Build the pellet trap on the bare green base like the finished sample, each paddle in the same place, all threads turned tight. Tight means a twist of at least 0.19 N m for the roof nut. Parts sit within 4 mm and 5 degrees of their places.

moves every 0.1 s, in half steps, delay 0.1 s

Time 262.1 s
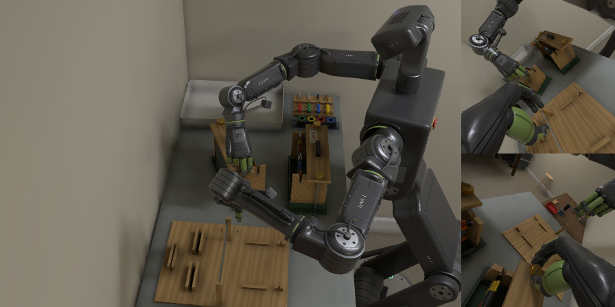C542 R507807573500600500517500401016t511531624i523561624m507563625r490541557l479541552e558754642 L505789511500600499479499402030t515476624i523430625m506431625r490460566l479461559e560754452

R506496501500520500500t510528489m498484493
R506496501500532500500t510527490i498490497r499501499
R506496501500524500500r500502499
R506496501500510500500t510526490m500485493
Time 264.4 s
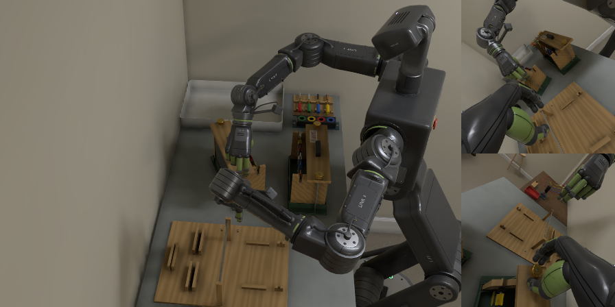C542 R507806573500600500484500401031t515524624i523569625m506571625r490542560l478540554e560750650 L505789511500600499479499402030t515476624i523430625m506431625r490460566l479461559e560754452

R501470502500496500500r500500502l500500502
R500466502500490500500i501500501r500500502l500500502
R500472500500484500500
R500482500500486500500r500500502
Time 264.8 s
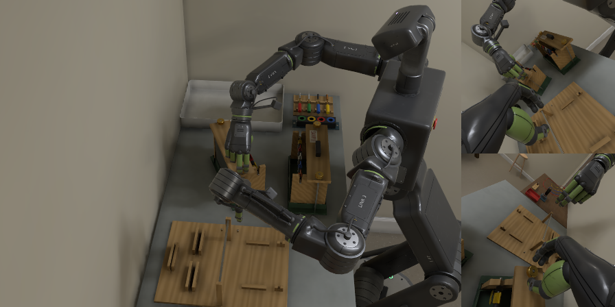C542 R507802573500600500488500401030t515524624i523570625m506570625r490541564l478539558e560748650 L505789511500600499479499402030t515476624i523430625m506431625r490460566l479461559e560754452

R502490500500492500500r500499501
Rr500499501l501500501
hold
hold
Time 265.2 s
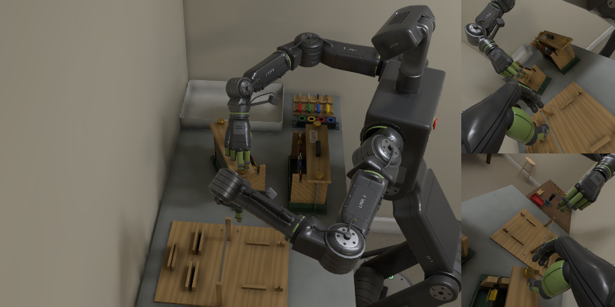C542 R506800573500600500495500400030t515524624i524570626m506570625r490540566l479539559e560748648 L505789511500600499479499402030t515476624i523430625m506431625r490460566l479461559e560754452

R505496505500494500500
R508496508500486500500
R513498513498474500500
R518498519498462500500
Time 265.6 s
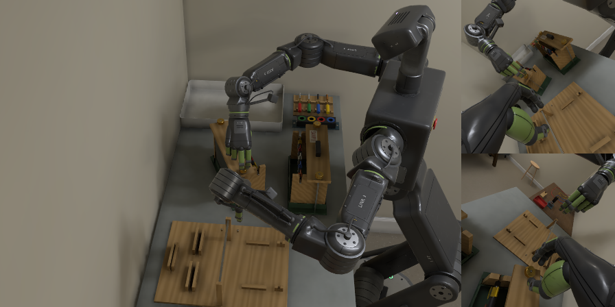C542 R507799574500600500502500400030t515524624i524569626m506570625r490540566l479539560e560748647 L505789511500600499479499402030t515476624i523430625m506431625r490460566l479461559e560754452

R522498528500448500500
R527496531500436500500
R530498536500426500500
R532498539500422500500
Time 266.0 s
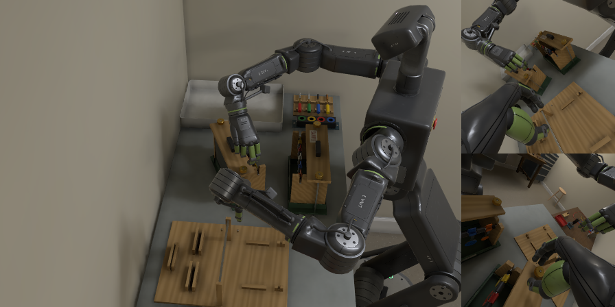C542 R512799580500600499542500409030t515524624i524569626m506570625r490540566l479539560e559751645 L505789511500600499479499402030t515476624i523430625m506431625r490460566l479461559e560754452

R531496541502420500500
R531496541502420500500
R531498541502420500500
R531498541502420500500
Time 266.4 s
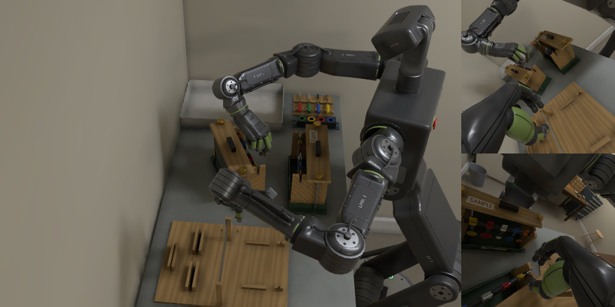C542 R518799588499600499585500448030t515524624i524569626m506570625r490540566l479539560e557751638 L505789511500600499479499402030t515476624i523430625m506431625r490460566l479461559e560754452

R527498542502418500500
R525498541502418500500e499470485
R524498539502420500500e500454490
R521496540502422500500e503450497
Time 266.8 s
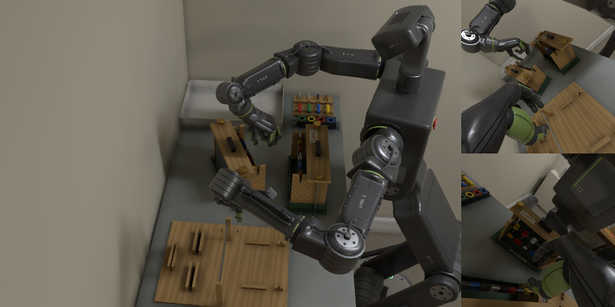C542 R523799596499600499600501506030t515524624i524569626m506570625r490540566l479539560e557747635 L505789511500600499479499402030t515476624i523430625m506431625r490460566l479461559e560754452

R515496539500422498500e508458502
R509498537500420498500e507470506
R504500536500420500500
R495498536500420500500
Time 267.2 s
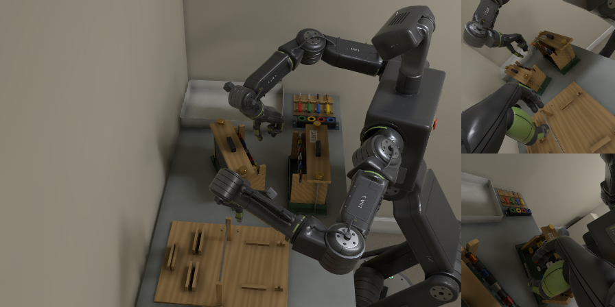C542 R525799604499600499579501561030t515524624i524569626m506570625r490540566l479539560e558738637 L505789511500600499479499402030t515476624i523430625m506431625r490460566l479461559e560754452

R488496534500420500500e505496524
R482498533502420500500e505504530
R474500531502422500500e506512534
R468498529500422500500e510496533
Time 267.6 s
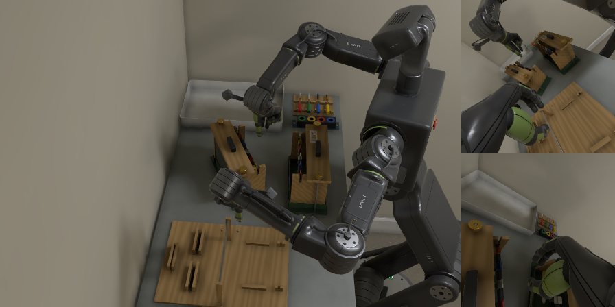C542 R521799611499600499531501595030t515524624i524569626m506570625r490540566l479539560e560736643 L505789511500600499479499402030t515476624i523430625m506431625r490460566l479461559e560754452

R466498529500420500500e517468531
R464496530502420500500e523458534
R462498530500420500500
R460498529500420500500
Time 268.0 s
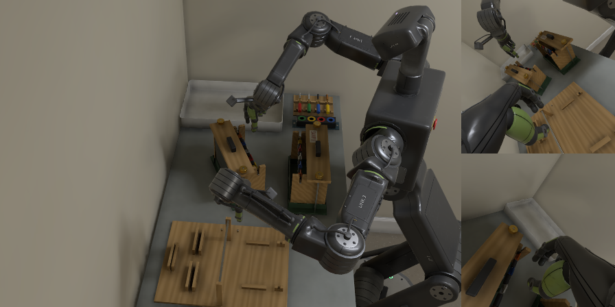C542 R513799617499600499472501596030t515524624i524569626m506570625r490540566l479539560e564731651 L505789511499600499479499402030t515476624i523430625m506431625r490460566l479461559e560754452

R456498530500420500500
R454498530500422500500
R454498528500420500500
R454498528500420500500
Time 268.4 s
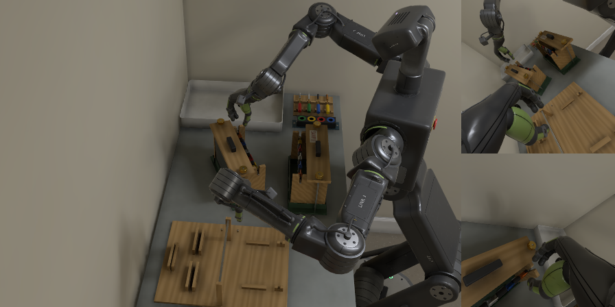C542 R503799623500600500423500564030t515524624i524569626m506570625r490540566l479539560e570730663 L505789511500600499479499402030t515476624i523430625m506431625r490460566l479461559e560754452

R454498528500424502500
R457498527498428501500
R464498522498436501500
R471498518498450501500
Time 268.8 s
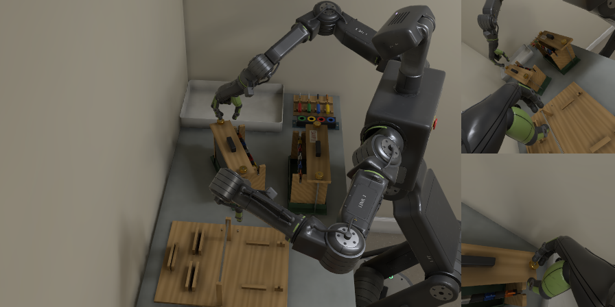C542 R493799629500600500401500513030t515524624i524569626m506570625r490540566l479539560e575734674 L505789511500600499479499402030t515476624i523430625m506431625r490460566l479461559e560754452

R481498512500466502500
R488496507500478500500
R495498505498488500500
R499498504498494500500
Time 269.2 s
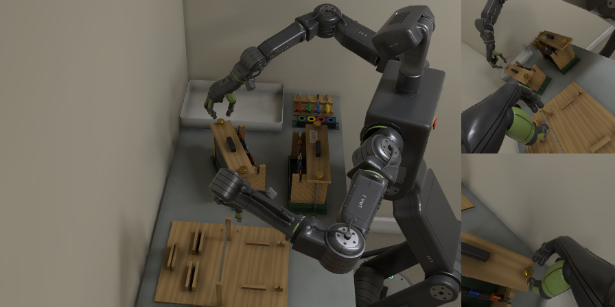C542 R489799631500600500401500490030t515524624i524569626m506570625r490540566l479539560e576738676 L505789511500600499479499402030t515476624i523430625m506431625r490460566l479461559e560754452

hold
hold
hold
R502510500
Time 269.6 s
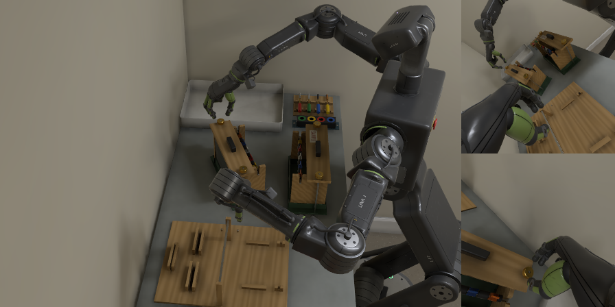C542 R488799632500600500401500488030t515524624i524569626m506570625r490540566l479539560e576739676 L505789511500600499479499402030t515476624i523430625m506431625r490460566l479461559e560754452

R502522500
R502526500500498500500
R502522500e497508497
R504518501e497504497
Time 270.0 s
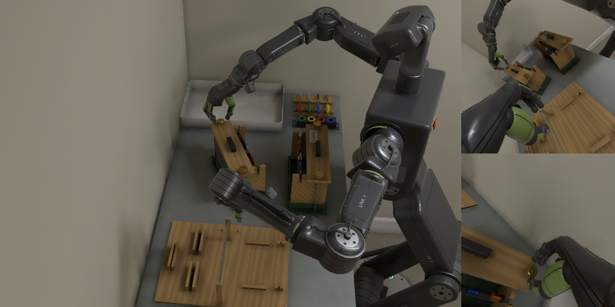C542 R488804632500600500401500487030t515524624i524569626m506570625r490540566l479539560e576741676 L505789511500600499479499402030t515476624i523430625m506431625r490460566l479461559e560754452

R504512501
R504506501
hold
hold
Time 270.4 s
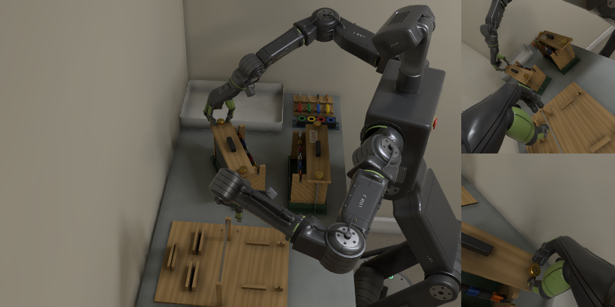C542 R488806632500600500401500487030t515524624i524569626m506570625r490540566l479539560e576742676 L505789511500600499479499402030t515476624i523430625m506431625r490460566l479461559e560754452

hold
Rt500505500i500493500m500495500
hold
Ri500493499m500495500
Rt500504500i499496499m500495500
Rt500499500i499498500m500498500
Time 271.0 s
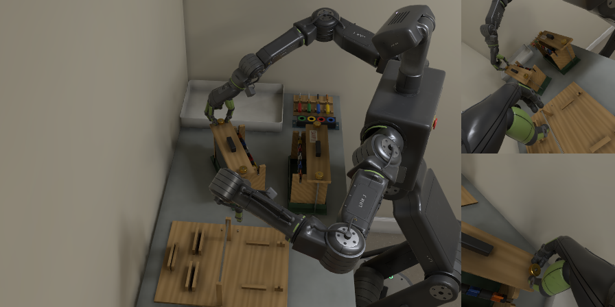C542 R488806632500600500401500487021t515528624i524564626m506565625r490540566l479539560e576742676 L505789511500600499479499402030t515476624i523430625m506431625r490460566l479461559e560754452

Rt501512497i499493498m500495498r500500499l500500499
Rt502523492i498487496m499491495r500500497l500500497
Rt503530488i497484494m499487494
R502498500i497484494r500500497
R502498500500500502500t503529488i497483494m500487495r500500497l501501498
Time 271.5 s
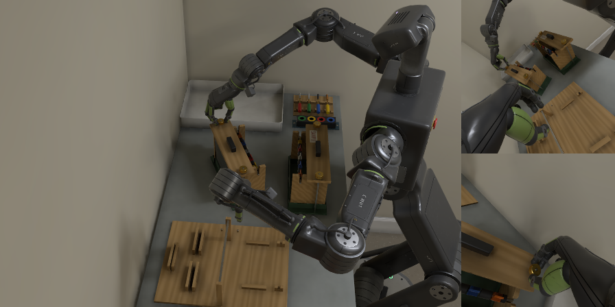C542 R488807632500600500401500487016t515531624i524562625m506562624r490540564l479539557e576742676 L505789511500600499479499402030t515476624i523430625m506431625r490460566l479461559e560754452

Rl501501498
Rt504530487m500487494r500500497l501501498
R502498500500510500500t503525490i498485494m500489495r500500497l500500498
R502498499500526500500t503523492i498487495m500491496l500500498
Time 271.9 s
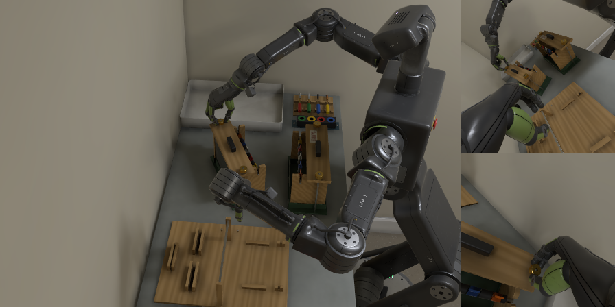C542 R488807631499600500401499487016t515531624i524562626m506562625r490540561l479540555e576742676 L505789511499600499479499402030t515476624i523430625m506431625r490460566l479461559e560754452

R500498498500540500500t502521493i498488496r500501497l500500498
R500498498500546500500t503519494i498489497m499492497l500501498
R502498499500550500500t506521493m499490496
R502498500500550500500t509523492i498490496r499501499l500501499
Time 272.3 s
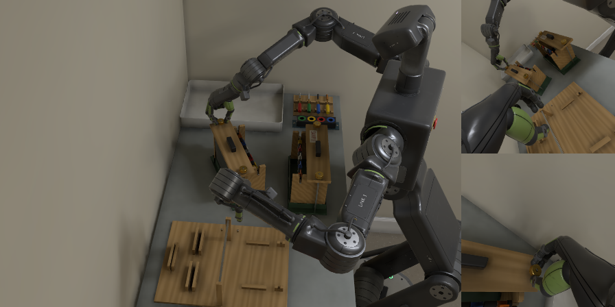C542 R488807631499600499401500513016t511530624i524560625m507563625r490541557l479541552e573740673 L505789511500600499479499402030t515476624i523430625m506431625r490460566l479461559e560754452

R502498500500538500500t511524492m499488495l500501499
R501498502500520500500t513522493m499488495r500501499
Rt514522493i498492497r500502499
hold
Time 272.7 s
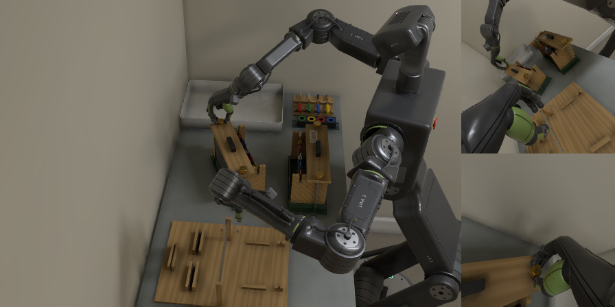C542 R488807631499600499407500538015t508531623i525558625m506563625r490542556l478542551e570739668 L505789511500600499479499402030t515476624i523430625m506431625r490460566l479461559e560754452

Rt515523492i497491497
Rt508512498i498496499m500494498
Rt499500500i499500500m500500501r500499500
Rt497498500i500502500m500502500
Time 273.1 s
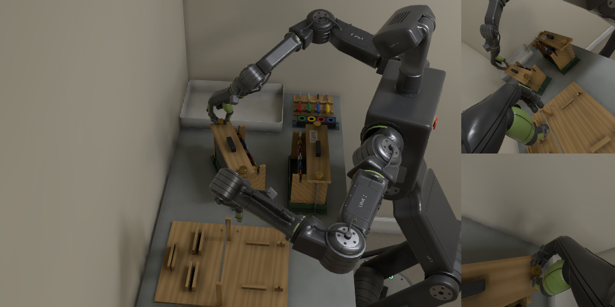C542 R488807631500600499408500538016t511530624i524559625m506564625r490543556l478542551e570739668 L505789511499600499479499402030t515476624i523430625m506431625r490460566l479461559e560754452

R503498503t497497499i501504500m500504500
Rt501495499i500509500m500507499r500499502l500499501
Rt504495500i500509500m500505500r500498506l501498505
Rt505497501i499506500m500502500r500500505l500499503
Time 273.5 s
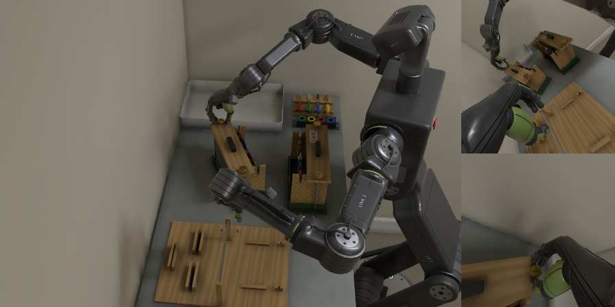C542 R488807631500600499408500539027t509525623i525565625m506569625r490542557l478542552e570739668 L505789511500600499479499402030t515476624i523430625m506431625r490460566l479461559e560753452

Rt504500501r500499503l501498505
Rr500500502l500499504
R503498503t502501500r500500502
Rr500500502
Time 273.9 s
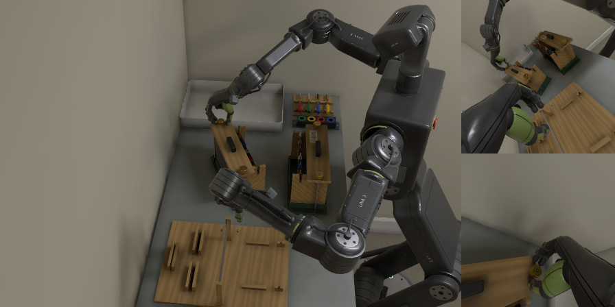C542 R488807631500600499408500539030t514524624i524569625m506570625r490541562l478539558e570739668 L505789511500600499479499402030t515476624i523430625m506431625r490460566l479461559e560754452

R505498505r500500502l501500501
Rr500500502l501500501
Rr500500502
Rr500500502
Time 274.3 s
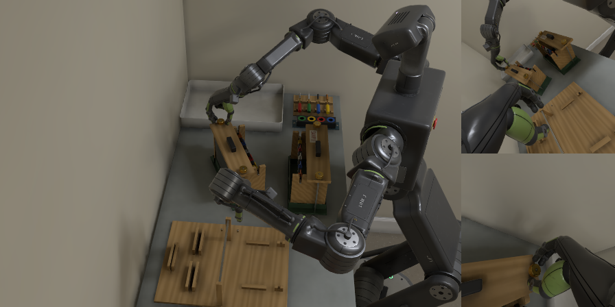C542 R488807632500600499408500539030t515524624i524569625m506570625r490541565l479539559e571739669 L505789511500600499479499402030t515476624i523430625m506431625r490460566l479461559e560754452

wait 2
Rt500505500i500496500m500495500
hold
Ri500496500m500495500
Rt500504500i500496500m500495500
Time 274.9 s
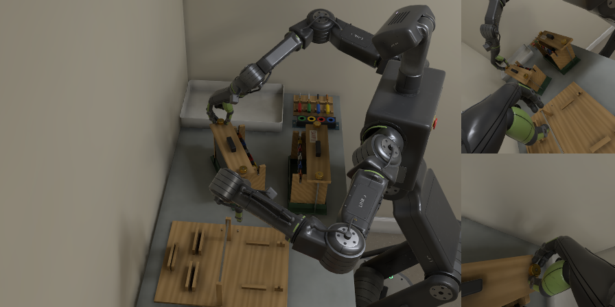C542 R488807631500600499408500539023t515528624i524566625m506565625r490541566l479539559e571739669 L505789511500600499479499402030t515476624i523430625m506431625r490460566l479461559e560754452

Rt500499500i500496500m500495500
Ri500496500
Rt501515495i499495498m500493496r500500499l500500499
Rt504532487i498488495m500487493r500500497l500500497
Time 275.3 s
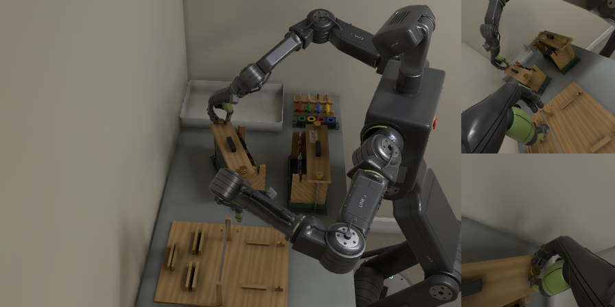C542 R488807632500600499408500539020t515527625i524562625m506562626r490541566l479539559e571739669 L505789511500600499479499402030t515476624i523430625m506431625r490460566l479461559e560754452

Rt505542479i497482492m499481489
Rt505540480r500500497
Rt505539481i496481492m499481490r500500497l501501498
Rl501501498
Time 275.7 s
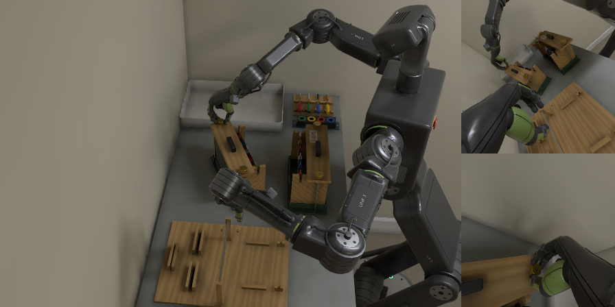C542 R489807631500600499408500538015t515531623i525561624m505561624r490541562l479539556e571739669 L505789511499600499479499402030t515476624i523430625m506431625r490460566l479461559e560754452

R502496500t505537482i496482493r500500497l501501498
Rt504535484i497484494m498483492r500500497l500500498
R502496499502508500500t504533486i498485495m497485493l500500498
R502498499502526500500t503531488i498486495m497486494r500501497l500500498
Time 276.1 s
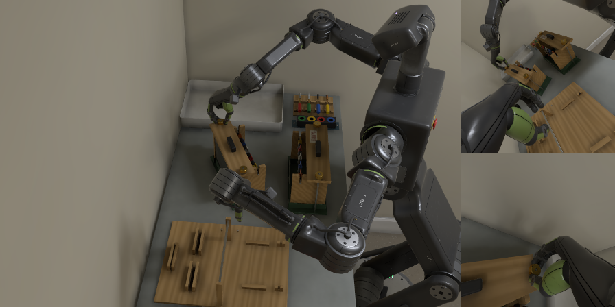C542 R488807632500600499408500539016t515531624i523562625m508561625r491541559l479540554e571739669 L505789511500600499479499402030t515476624i523430625m506431625r490460566l479461559e560754452

R500498498500540502500t503528489i498487496l500501498
R500498500500546502500t505526490i498489496m500487494r499501498
R500498500500548500500t507524491i498491496m500487494r499501499
R501496502500550500500t509522492i498493497m500488494l500501499
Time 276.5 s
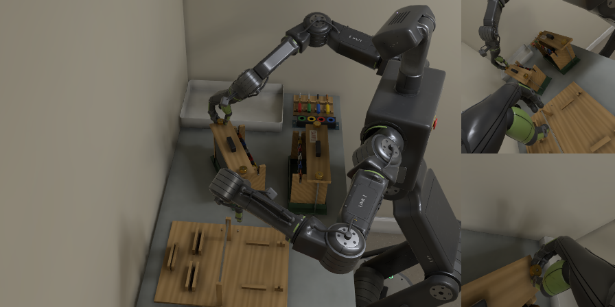C542 R488807631499600500423499564015t510531623i524560624m506562625r490541557l479541551e567739663 L505789511500600499480499402030t515476624i523430625m506431625r490460566l479461559e560754452

R501496502500540500500t511521493i498494498r500502499
R502496500500520500500t513522493i498493498m500486494
R502496500t514526491i498491497m499486494
Rt515527490i498489496m499485494
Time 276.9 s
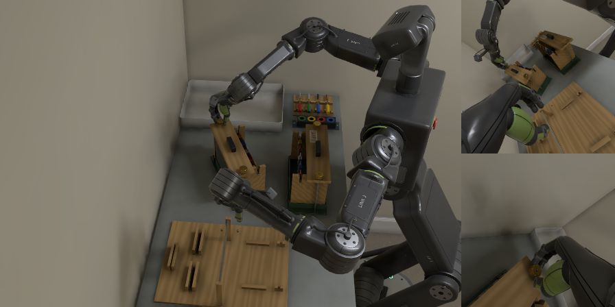C542 R488807631499600500439500579015t508531623i524561625m507562625r490543556l478542551e564739657 L505789511500600499479499402030t515476624i523430625m506431625r490460566l479461559e560754452

hold
Rt508514496i499494498m500493497
Rt499500500i499500500m501501500
Rt500498500i500502500m501503500
Rt500496500i500505500m501505500
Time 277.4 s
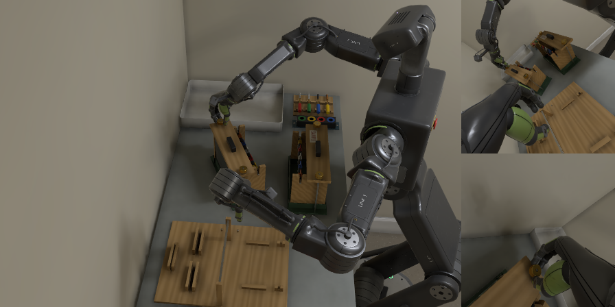C542 R488807631499600500439500579017t507530623i524561625m506562625r490543556l478542551e564740656 L505789511500600499479499402030t515476624i523430625m506431625r490460566l479461559e560754452

Rt504494500i500507500m500507500r500499502l500499501
Rt506495501m500506500r500496504l501497503
Rt506497501i500504501m500503500r500499505l500499504
Rt504500501r500499503l500499503
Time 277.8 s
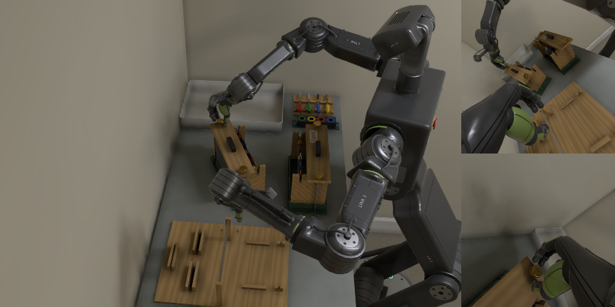C542 R488807631499600500439500579030t511524624i524568625m506569625r490541558l479540553e564739656 L505789511500600499479499402030t515476624i523430625m506431625r490460566l479461559e560754452

R503488503r500501505l500499506
R504472501t501501500
R513464497500510500500
R528470488500528500500t501500500r500500502
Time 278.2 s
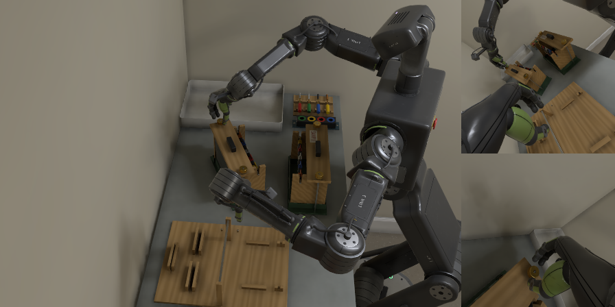C542 R488803631499600500440500580030t514524625i524569626m506570625r490541564l478539559e564738656 L505789511500600499479499402030t515476624i523430625m506431625r490460566l479461559e560754452

R544480478500548500500
R557490470500562500500r500499501
R564494466500570500500r500499501e480530462
R568496465500576500500e483548469
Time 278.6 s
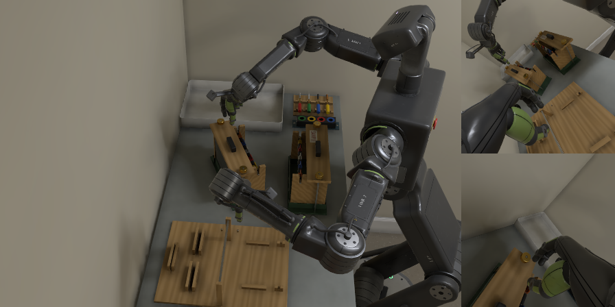C542 R497800626499600500473500596030t515524625i524569626m506570625r490541565l478539559e563736651 L505789511500600499479499402030t515476624i523430625m506431625r490460566l479461559e560754452

R570500466498578500500
R568498465499578498500
R564498464500578498500
R560496463500578500500
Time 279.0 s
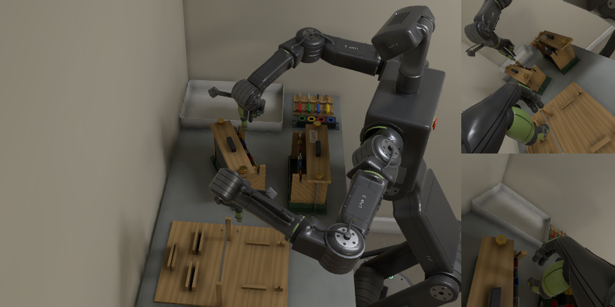C542 R511800618500600499530501595030t515524625i524569626m506570625r490540566l478539559e560742645 L505789511500600499479499402030t515476624i523430625m506431625r490460566l479461559e560754452

R556498464500578500500
R550498463498578500500
R540498462498578500500
R530498460498578500500
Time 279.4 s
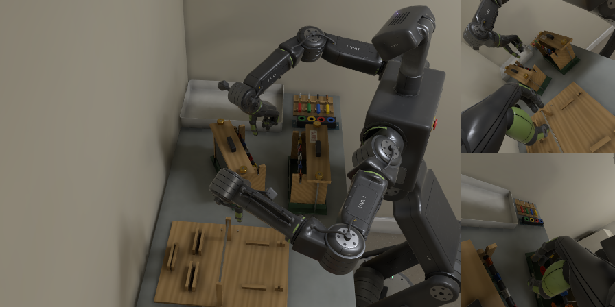C542 R522799610499600500577501564030t515524625i524569626m506570625r490540566l478539559e559738639 L505789511499600499479499402030t515476624i523430625m506431625r490460566l479461559e560754452

R517498457498578500500
R503498453498578500500e492542490
R491498453498578500500
R483500453498578500500
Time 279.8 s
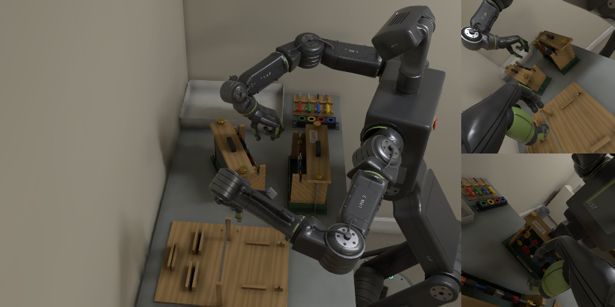C542 R524799600500600499599500511030t515524625i524569626m506570625r490540566l478539559e558742638 L505789511500600499479499402030t515476624i523430625m506431625r490460566l479461559e560754452

R477498451500578502500
R475498451500576502500
R471498450500576500500
R467498449500578500500
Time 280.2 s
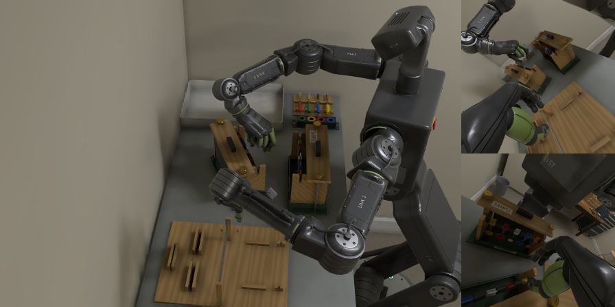C542 R518799589500600500589500455030t515524625i524569626m506570625r490540566l478539559e557746636 L505789511500600499479499402030t515476624i523430625m506431625r490460566l479461559e560754452

R467498451500576502500
R468498453499572504500
R471498458500564502500
R477496466500554502500e502510511
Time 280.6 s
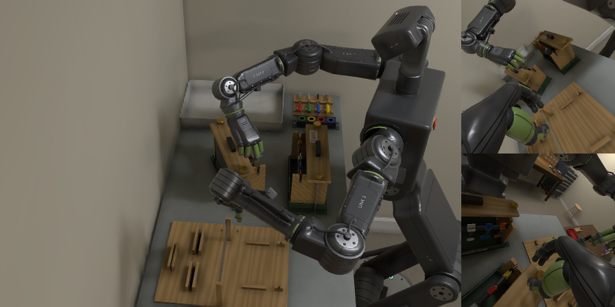C542 R511799578500600500552500415030t515524625i524569626m506570625r490540566l478539559e557747636 L505789511500600499479499402030t515476624i523430625m506431625r490460566l479461559e560754452

R483498475500540502500
R491498486498524501500
R496498491500514502500
R499498496500508502500
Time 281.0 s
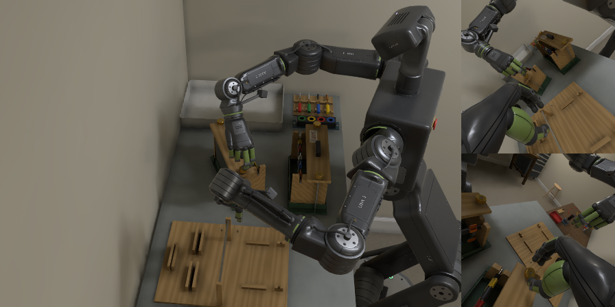C542 R507799573500600499529499404030t515524625i524569626m506570625r490540566l478539559e557748638 L505789511500600499479499402030t515476624i523430625m506431625r490460566l479461559e560754452

R502498499500504502500
hold
R503498503
hold
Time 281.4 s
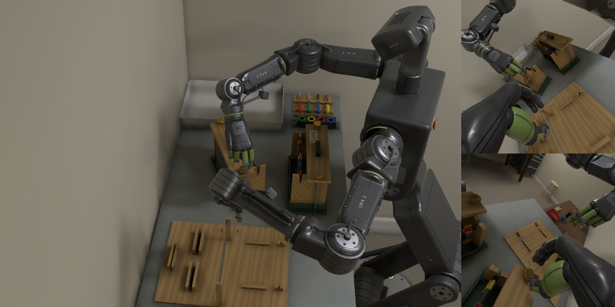C542 R507799573499600499526500403030t515524625i524569626m506570625r490540566l478539559e558748639 L505789511500600499479499402030t515476624i523430625m506431625r490460566l479461559e560754452

hold
R501510502
R501522502500502500500
R501526502
R501524502500500500500
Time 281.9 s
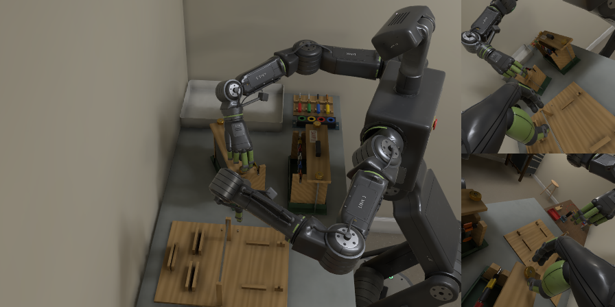C542 R506802573500600499525500403030t515524625i524569626m506570625r490540566l478539559e558749639 L505789511500600499479499402030t515476624i523430625m506431625r490460566l479461559e560754452

R504520501
R504514501
hold
R504500501
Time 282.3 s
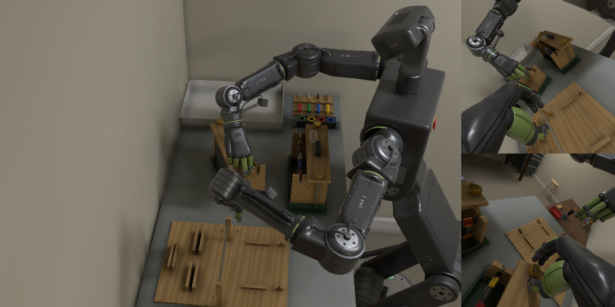C542 R506806573500600500525500403030t515524625i524569626m506570625r490540566l478539559e557752638 L505789511500600499479499402030t515476624i523430625m506431625r490460566l479461559e560754452

hold
hold
Rt500506500i500494500m500495500
hold
Ri500494500m500495500
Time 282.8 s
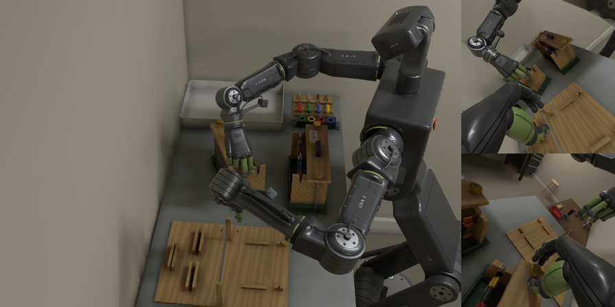C542 R506807573500600500525500403028t515525625i524568626m506569625r490540566l478539559e557752639 L505789511500600499479499402030t515476624i523430625m506431625r490460566l479461559e560754452

Rt500505500i500495500m500495500
Rt501507498i499495499m500497499
Rt502521492i498489496m499491496r500500498l501501498
Rt504533485i497484493m499486492r500500497
